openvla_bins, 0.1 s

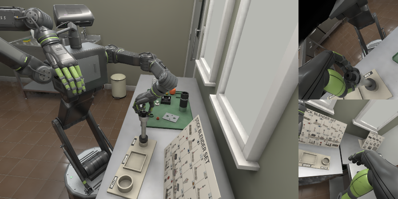R -274 -56 623, -3 86 51, 78 35 -53, 96, tips 15 -12 123, 21 106 124, 4 106 125, -13 107 122, -28 104 102. L -25 64 865, -3 86 52, 96 17 -22, 26, tips 15 -26 124, 24 -68 125, 6 -67 125, -10 -42 58, -22 -41 52. Base. Camera 721, 3 -86 -51

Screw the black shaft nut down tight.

128 128 128 128 128 128 255 128 128 128 128 128 128 128 128 128 128 128 128 128 128 128 128 127 127 128 111 119 73 128 128 128 128 127 128 128 128 128 128 130 130 128 129 128 128 128 128
